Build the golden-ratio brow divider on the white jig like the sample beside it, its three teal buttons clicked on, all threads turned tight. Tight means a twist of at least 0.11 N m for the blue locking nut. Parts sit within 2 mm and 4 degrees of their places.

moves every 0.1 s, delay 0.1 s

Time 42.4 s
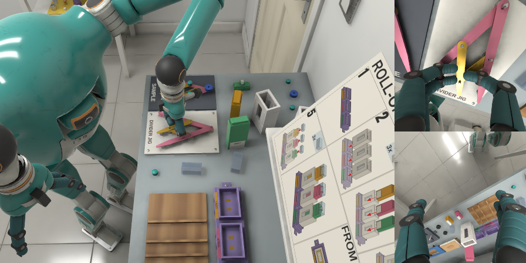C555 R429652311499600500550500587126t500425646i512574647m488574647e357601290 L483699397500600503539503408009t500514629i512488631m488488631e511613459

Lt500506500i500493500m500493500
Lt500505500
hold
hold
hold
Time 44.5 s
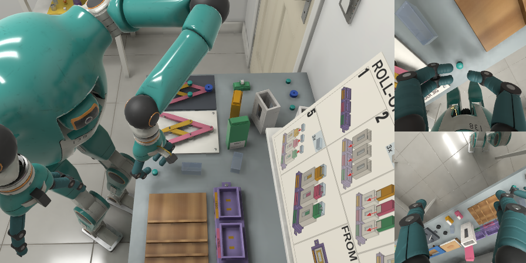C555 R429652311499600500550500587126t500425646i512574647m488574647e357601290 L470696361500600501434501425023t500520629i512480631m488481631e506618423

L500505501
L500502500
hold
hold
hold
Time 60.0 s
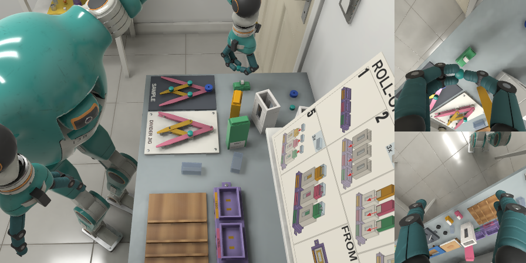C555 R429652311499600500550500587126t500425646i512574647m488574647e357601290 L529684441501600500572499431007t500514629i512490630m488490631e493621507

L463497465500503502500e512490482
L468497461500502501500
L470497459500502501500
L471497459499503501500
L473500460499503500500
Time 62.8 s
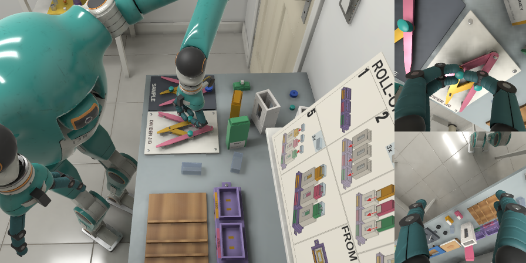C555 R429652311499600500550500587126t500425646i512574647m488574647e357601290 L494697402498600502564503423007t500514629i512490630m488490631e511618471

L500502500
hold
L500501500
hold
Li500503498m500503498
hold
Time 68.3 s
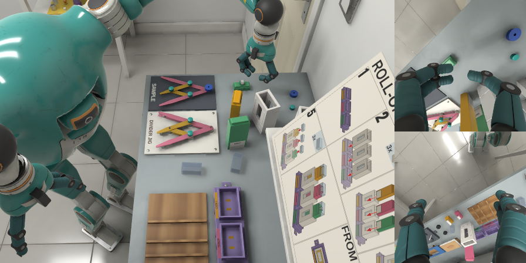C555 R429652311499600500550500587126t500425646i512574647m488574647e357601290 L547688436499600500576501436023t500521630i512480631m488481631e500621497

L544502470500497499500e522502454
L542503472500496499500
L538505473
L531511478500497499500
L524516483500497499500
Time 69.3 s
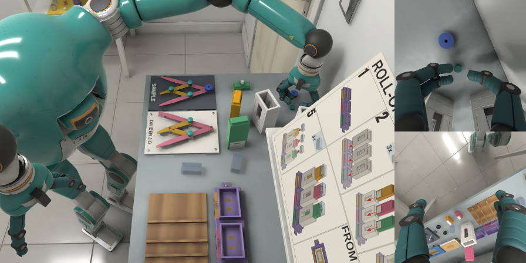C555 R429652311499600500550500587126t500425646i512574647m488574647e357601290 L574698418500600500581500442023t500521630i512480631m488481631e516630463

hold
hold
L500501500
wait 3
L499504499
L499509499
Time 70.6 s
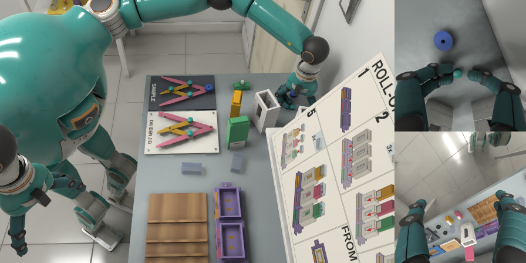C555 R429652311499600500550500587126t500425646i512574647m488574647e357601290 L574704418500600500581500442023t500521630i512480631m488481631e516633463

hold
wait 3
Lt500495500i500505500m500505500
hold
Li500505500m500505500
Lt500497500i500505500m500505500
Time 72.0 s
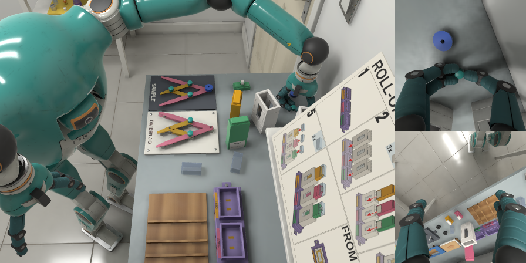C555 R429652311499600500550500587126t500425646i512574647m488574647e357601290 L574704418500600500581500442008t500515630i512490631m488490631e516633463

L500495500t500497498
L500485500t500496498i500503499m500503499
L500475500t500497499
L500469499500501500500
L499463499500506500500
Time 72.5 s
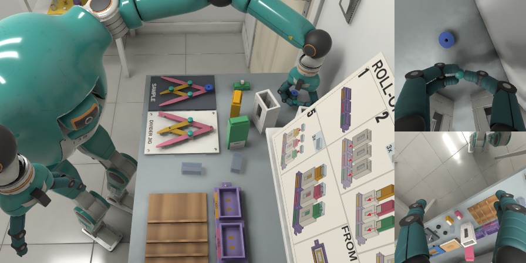C555 R429652311499600500550500587126t500425646i512574647m488574647e357601290 L574696418500600500581500442006t500514629i512490631m488491631e515630463

L496456499500512500500
L489453497500516500500e493475503
L480454494500519500500e492475507
L470462492500521500500
L460475490500521500500
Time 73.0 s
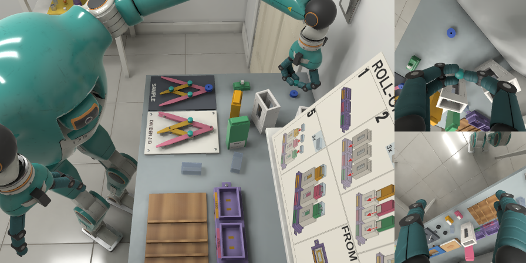C555 R429652311499600500550500587126t500425646i512574647m488574647e357601290 L567673416500600500562499422006t500514629i512490631m488491631e512619465

L453486489500519500500
L450496488500517501500
L449502487500515501500
L449504487500515501500
L449504487500515501500
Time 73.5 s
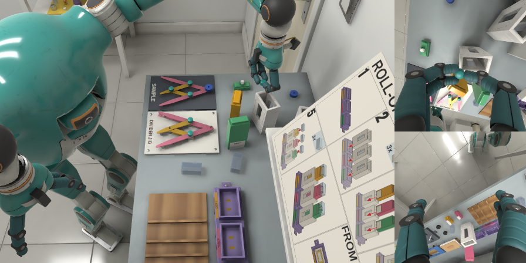C555 R429652311499600500550500587126t500425646i512574647m488574647e357601290 L541668410501600500533499405006t500514629i512490631m488491631e508614476

L449505487500515501500e496493503
L449504487500515501500
L448504487500515501500
L449504487500515501500
L449504487500515501500
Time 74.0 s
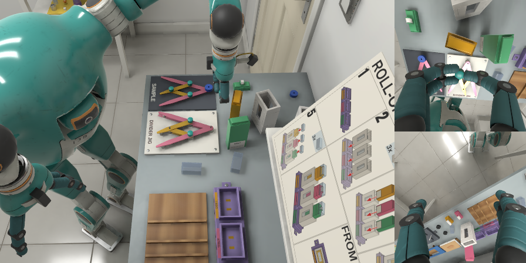C555 R429652311499600500550500587126t500425646i512574647m488574647e357601290 L512671403501600500504500400006t500514629i512490631m488491631e506611478

L450506488500515501500
L452509488500516501500
L456515489500516501500e503495479
L461523490500517501500
L471530493499517501500
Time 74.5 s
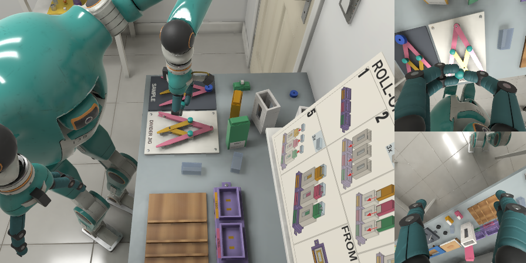C555 R429652311499600500550500587126t500425646i512574647m488574647e357601290 L487676397501600500474501403006t500514629i512490631m488491631e508609469

L481536495499515501500
L489534498500512501500
L495527499500508501500
L499517500500504500500
L500508500
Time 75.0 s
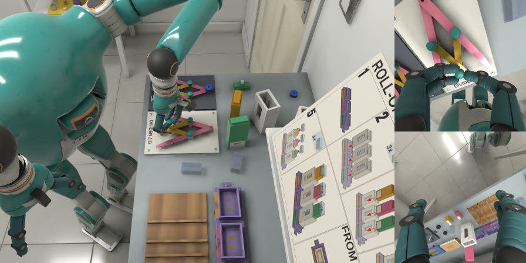C555 R429652311499600500550500587126t500425646i512574647m488574647e357601290 L479693395500600500453500412006t500514629i512490631m488491631e512615459

L500503500499500500500
hold
hold
hold
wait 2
L500502501503500499500e498495491
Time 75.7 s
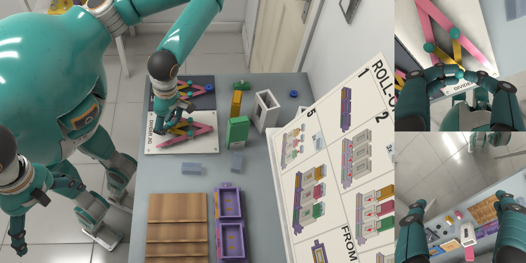C555 R429652311499600500550500587126t500425646i512574647m488574647e357601290 L479694395500600500452500412006t500514629i512490631m488491631e512617459

L499503502505500497500e499494487
L499502501
L500502501
L500503501501500500500t500498500i500503498m500503498
L500504500
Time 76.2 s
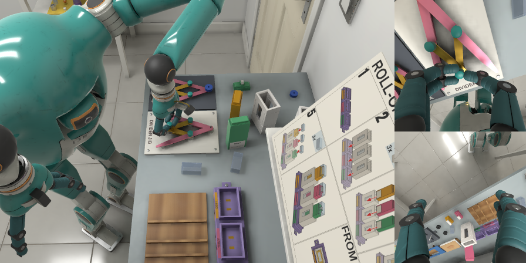C555 R429652311499600500550500587126t500425646i512574647m488574647e357601290 L479696396503600504453505412006t500514629i512490631m488491631e512615456

L500504499
L500504500
L500503500
L500503500
L500503500
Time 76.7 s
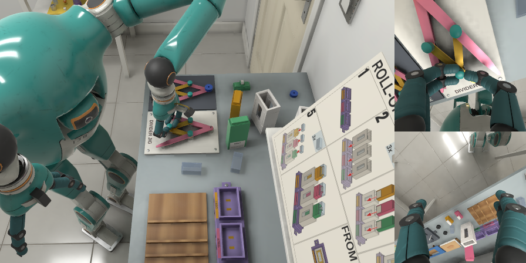C555 R429652311499600500550500587126t500425646i512574647m488574647e357601290 L479698395503600505452505412007t500514630i512490630m488491630e512616455

hold
hold
Li500502499m500501499
Lt500499500i500501500m500501500
Lt500501500i500499500m500499500
Lt500502500i500498500m500498500
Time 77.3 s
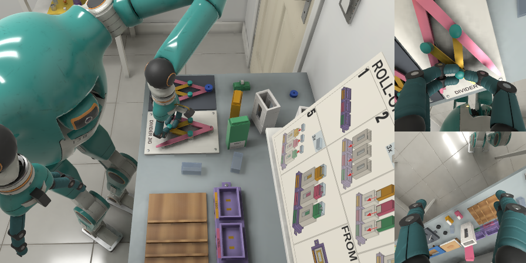C555 R429652311499600500550500587126t500425646i512574647m488574647e357601290 L479698395503600505452505412007t500514630i512490630m488491630e512617454

Lt500504500i500496500m500496500
Lt500505500i500495500m500495500
hold
Lt500504500m500498500
hold
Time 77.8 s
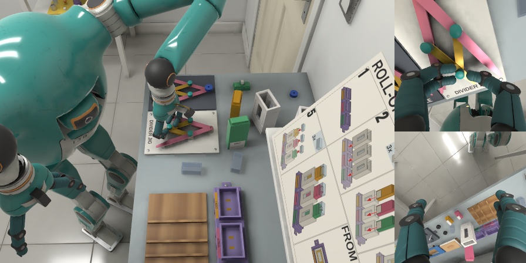C555 R429652311499600500550500587126t500425646i512574647m488574647e357601290 L479698395503600505453505412017t500519629i512485630m488486630e512617454

hold
hold
L500496500t500500501
L500492500499500500500
L501490501497500501500t500497500i500499500m500498500
L502491503496500503500
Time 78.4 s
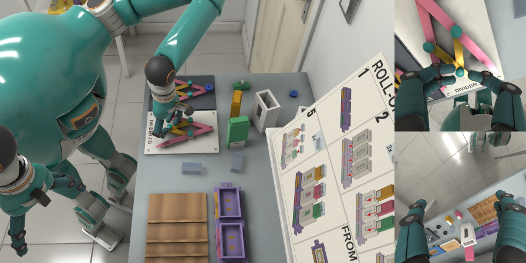C555 R429652311499600500550500587126t500425646i512574647m488574647e357601290 L479696395502600504453504412019t500521630i512484630m488485630e512616455

L504494507497500502500
L505499509
L504501507
L503502503
L501504501
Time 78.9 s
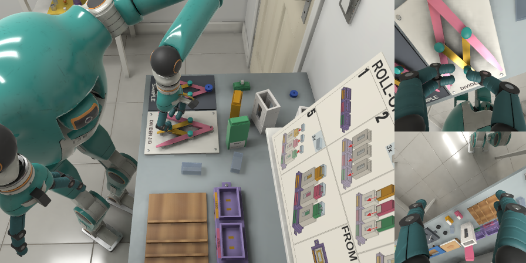C555 R429652311499600500550500587126t500425646i512574647m488574647e357601290 L481694399500600500452500412018t500519630i512484630m488484630e512616464

L500505500
L500505500
L500505500
L500506501t500500501
L500506501
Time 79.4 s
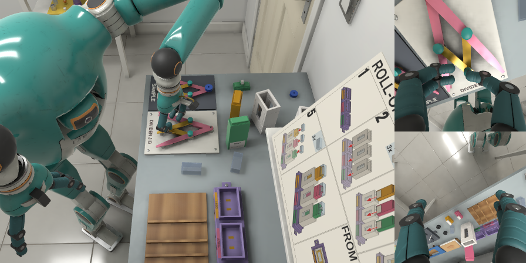C555 R428652311499600500550500587126t500425646i512574647m488574647e357601290 L481696398500600500452500412017t500517628i512484630m488483630e512617464

hold
L501505501t500501503
hold
L501505502t500502504
hold
Lt500503505
L501504502
L501498502501500500500t500503505
L501491501t500504505
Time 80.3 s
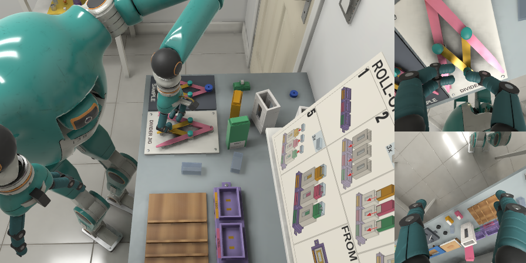C555 R428652311499600500550500587126t500425646i512574647m488574647e357601290 L481696398500600499452499412017t500517629i512484630m488483630e512618464

L500482500e495488503
L500475500t500500499e493484505
L500478500t500498497
L500484500
L500492500
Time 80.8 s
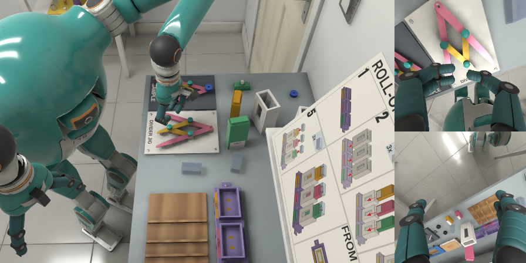C555 R428652311500600500550500587126t500425646i512574647m488574647e357601290 L481686399500600500452500412018t500519631i512484630m488483630e510612466

hold
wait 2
Lt500502502i500497502m500497502
Lt500513511i500486511m500486511
Lt500532518i500465518m500465518
Lt500547514i500456514m500456514
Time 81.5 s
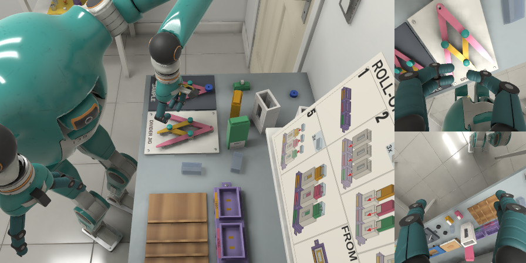C555 R429652311499600500550500587126t500425646i512574647m488574647e357601290 L481685399500600500452500412025t500521633i512480634m488480634e509611466

Lt500542505i500461506m500461506
Lt500527499
Lt500513497i500486498m500486498
hold
hold
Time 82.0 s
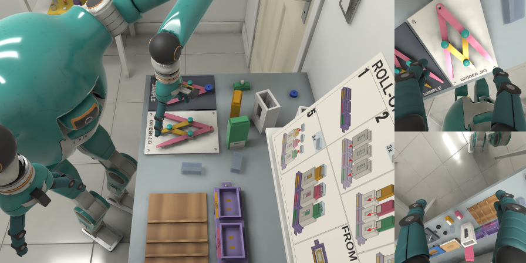C555 R429652311499600500550500587126t500425646i512574647m488574647e357601290 L481685399500600500452500412126t500574646i512430648m488430648e509611466

L502499500500498500500t500492499i500508499m500508499
L503497500500496500500t500487500i500511500m500511500
L505496501500495500500t500487500i500510499m500511499
L506496501500493500500t500490500i500510499m500511499
L508495501500491500500t500493500i500511500m500511500
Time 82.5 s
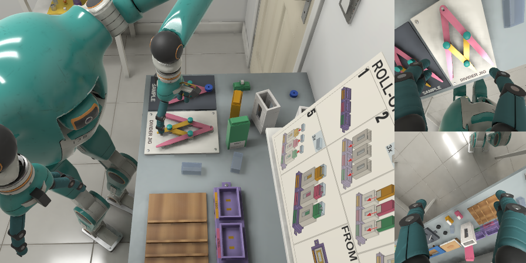C555 R429652311499600500550500587126t500425646i512574647m488574647e357601290 L482684399500600500457500410109t500563646i512437647m488437647e509611467

L509494502500490500500t500495500i500512500m500512500
L511493502500489500500t500495500i500512500m500513500
L513492502500488500500t500494500i500512500m500512500
L514492502500487500500t500493500i500512500m500512500
L514491502500485500500t500492500i500512500m500512500
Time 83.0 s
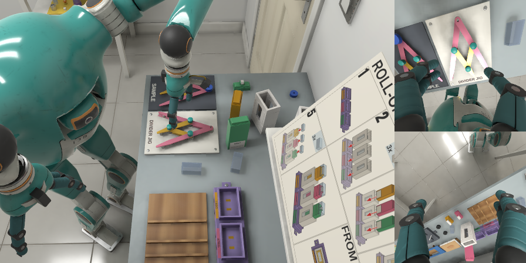C555 R429652311499600500550500587126t500425646i512574647m488574647e357601290 L488680400500600500475500403082t500554646i512454647m488455646e508611471

L515490502500484500500t500491500i500512500m500512500
L517490502500484500500t500491500i500512500m500512500
L518490503501483500500t500491500i500505500m500505500e496495505
L519489503501481500500t500489500i500505500m500505500
L520488503500480499500t500488500i500503500
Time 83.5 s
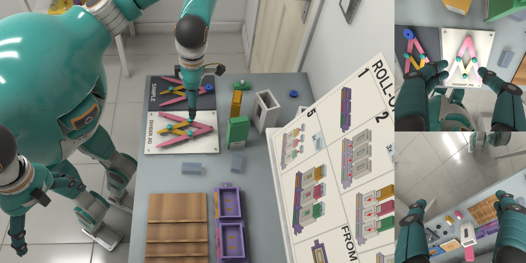C555 R429652311499600500550500587126t500425646i512574647m488574647e357601290 L496675401500600500506500400054t500541646i512470647m488471647e506610475

L522488503500479499500t500499500i500502500m500501500
L523487503500478500500t500497499i500505499m500504499
L523486503500477500500t500496500i500501500m500501500
L524486503500475500500t500495500i500502500m500502500
L525487504501474500500t500493499i500503500m500503500e497494500
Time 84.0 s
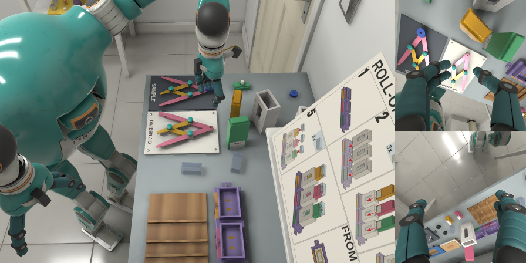C555 R429652311499600500550500587126t500425646i512574647m488574647e357601290 L508668403500600499545500411041t500532645i512475646m488475646e505609478

L525489504501474500500t500498500i500499500m500499500
L524490503500473499500t500499500
L522494503500472499500
L520497503500473500500
L516503503500474500500
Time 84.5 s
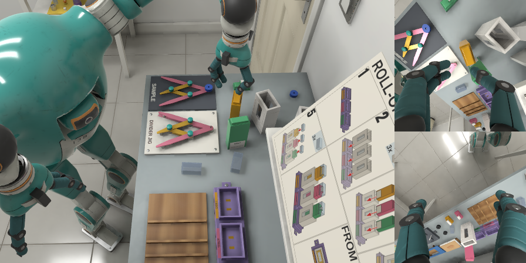C555 R429652311499600500550500587126t500425646i512574647m488574647e357601290 L522662405500600500584500445037t500528645i512474647m488474646e504607477

L512509502501475500500
L507513501501482500500
L503513500500490499500
L500509500
L499504501500499500500e499498500
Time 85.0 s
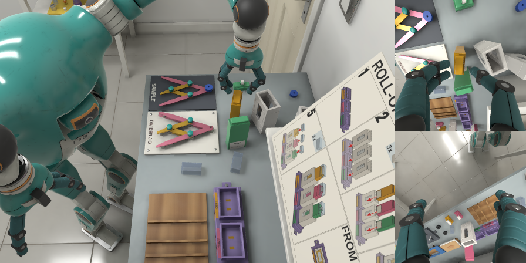C555 R429652311499600500550500587126t500425646i512574647m488574647e357601290 L527666405500600500598500480037t500528645i512473647m488474646e505609477

L500501500
L500500499
hold
hold
hold
L500507500
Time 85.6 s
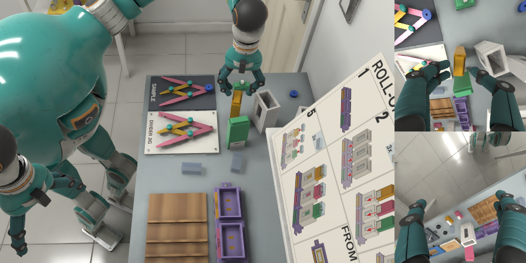C555 R429652311499600500550500587126t500425646i512574647m488574647e357601290 L527667405500600500598500481037t500528645i512473647m488474646e505608477

L500515500
L500519501
L500519501
L500516500
L500512500
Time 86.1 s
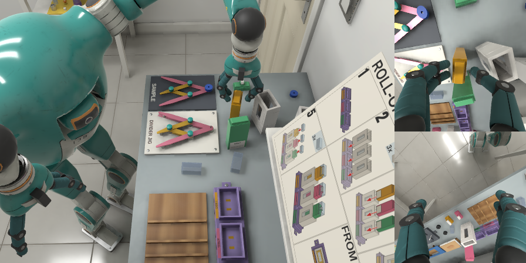C555 R429652311499600500550500587126t500425646i512574647m488574647e357601290 L527675405500600500598500481037t500528645i512473647m488474646e506611477

L500506500
hold
hold
Lt500496500i500504500m500504500
Lt500495500i500505500m500505500
Lt500495500i500505500
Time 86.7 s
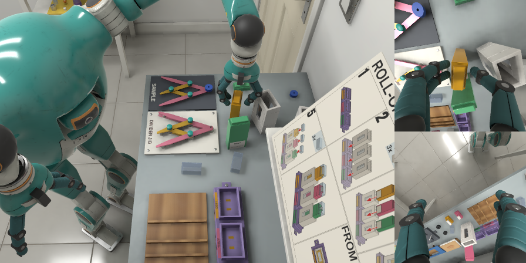C555 R429652311499600500550500587126t500425646i512574647m488574647e357601290 L527678405500600500598500481036t500527645i512474647m488474646e507612477

Lt500495500i500505500m500505500
Lt500495500i500505500m500505500
Lt500495500i500505500m500505500
Lt500499500i500501500m500501500
Lt500496498i500503499m500503499
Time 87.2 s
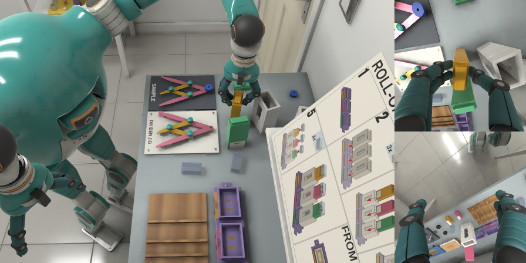C555 R429652311499600500550500587126t500425646i512574647m488574647e357601290 L527678405500600500598500481023t500521646i512480647m488480647e507612477

Lt500491497i500506498m500506498
Lt500488496i500508497m500508497
Lt500489496
L500497502500498500500i500509497m500509497
L501495505500495500500
L501495509500492500500
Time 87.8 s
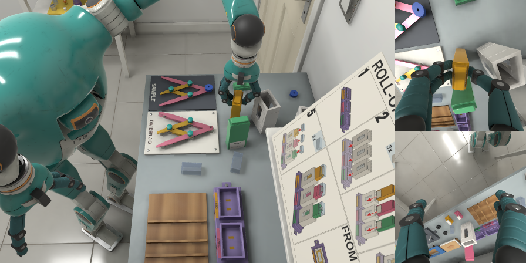C555 R429652311499600500550500587126t500425646i512574647m488574647e357601290 L527678406500600500598500482021t500519645i512481647m488481646e507612477

L502498511500490500500
L502499512500490500500
L502501511500491500500
L501503507500494500500
L500504503500497500500
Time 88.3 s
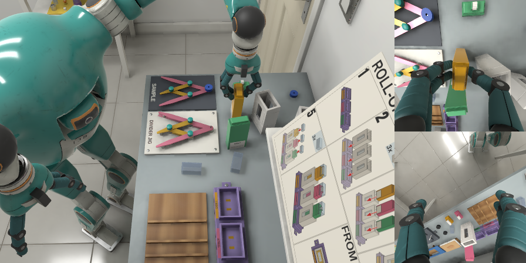C555 R429652311499600500550500587126t500425646i512574647m488574647e357601290 L528677411500600500600500499021t500519645i512481647m488481646e505612482

L500503501
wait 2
Lt500492497i500507498m500507498
Lt500497499i500502499m500502499
Lt500501500i500499500m500499500
Lt500502500i500498500m500498500
Lt500503500i500497500m500497500
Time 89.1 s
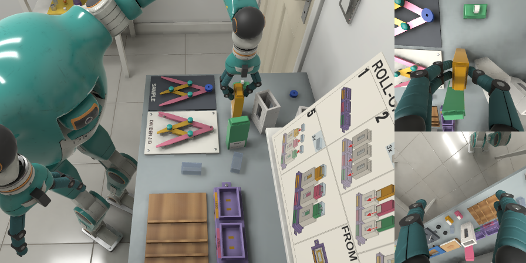C555 R429652311499600500550500587126t500425646i512574647m488574647e357601290 L528678412500600500600500502025t500521645i512479647m488479647e505613483

Lt500504500i500496500m500496500
Lt500506500i500495500m500495500
hold
hold
hold
hold
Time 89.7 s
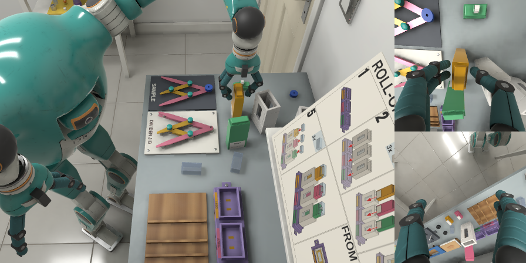C555 R429652311499600500550500587126t500425646i512574647m488574647e357601290 L528678412500600500600500502037t500527645i512474647m488474647e505613483

hold
L500499500
L500490500
L500481500500501500500e496491500
L500475499500507500500
L500475497500515500500
L500481488500528500500
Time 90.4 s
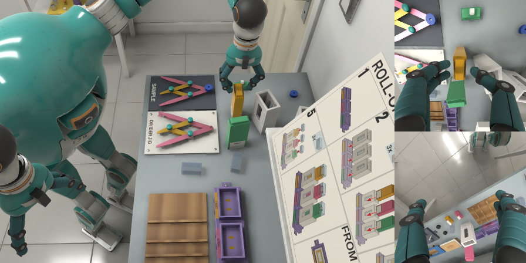C555 R429652311499600500550500587126t500425646i512574647m488574647e357601290 L528669412500600500600500494037t500527645i512474647m488474647e504610483

L499489477500540500500
L498497467500548500500
L498502460500551500500e510499464
L499504459500550500500e509500462
L499504462500547500500e508504464
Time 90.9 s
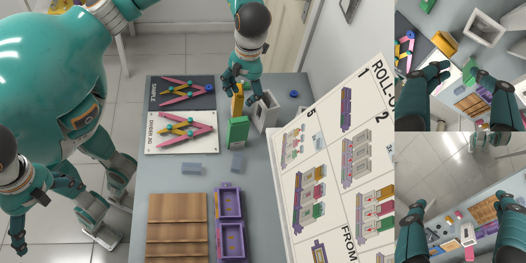C555 R429652311499600500550500587126t500425646i512574647m488574647e357601290 L527666396500600500564500423037t500528645i512474647m488474647e507609470

L499503471499536500500e505504474
L499502481499524499500
L499500491499513499500
L500500497
L500501499
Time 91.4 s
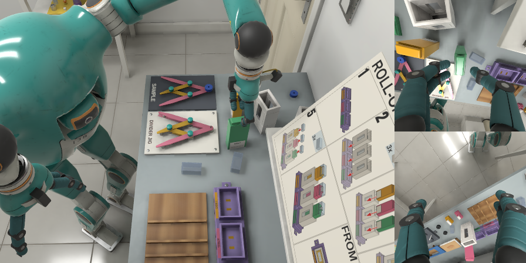C555 R429652311499600500550500587126t500425646i512574647m488574647e357601290 L527667385500600500519500402037t500528645i512474647m488474647e510610457

L500502500500500500500
hold
hold
hold
L500508500
L500516500
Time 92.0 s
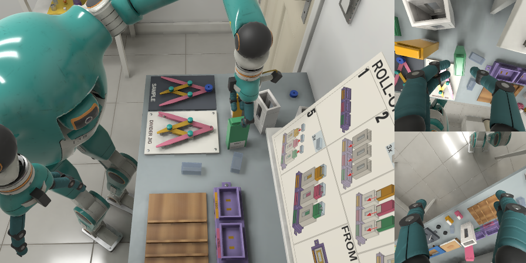C555 R429652311499600500550500587126t500425646i512574647m488574647e357601290 L527667384500600500519500402037t500528645i512474647m488474647e510610457

L500520500
L500519500
L499516500
L500512500
L500507500
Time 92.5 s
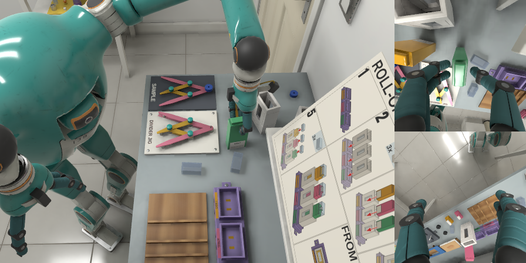C555 R429652311499600500550500587126t500425646i512574647m488574647e357601290 L527677384500600500519500402037t500528645i512474647m488474647e511614458

hold
hold
hold
Lt500495500i500505500m500505500
hold
Lt500495500i500505500m500505500
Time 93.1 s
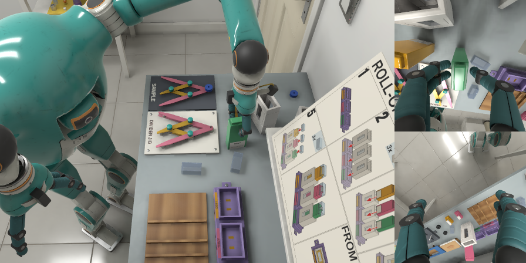C555 R429652311499600500550500587126t500425646i512574647m488574647e357601290 L527679384500600500519500402033t500525645i512476647m488475647e512615458

Lt500495500i500505500m500505500
Lt500495500i500505500m500505500
Lt500495500i500505500m500505500
Lt500498499i500502499m500502499
L500500500t500494498i500505498m500504498
Lt500490496i500508497m500507497
Lt500489496m500508497
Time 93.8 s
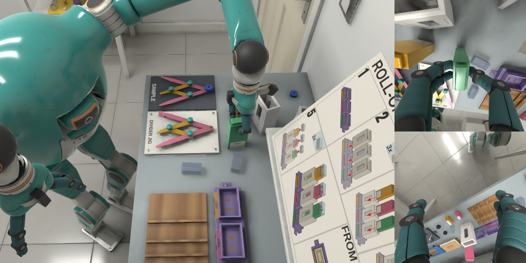C555 R429652311499600500550500587126t500425646i512574647m488574647e357601290 L527679384500600500519500402023t500520646i512481647m488481646e512615458

L501498499t500489496i500509497
L504495498
L507495497
L510498496
L509501496
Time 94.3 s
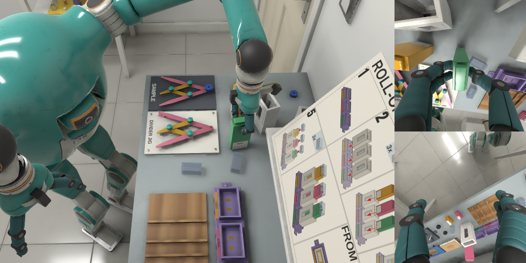C555 R429652311499600500550500587126t500425646i512574647m488574647e357601290 L529677383500600500519500402022t500520645i512481646m488481646e512615457

L506503498
L503504499
hold
hold
hold
Lt500495498i500504499m500504499
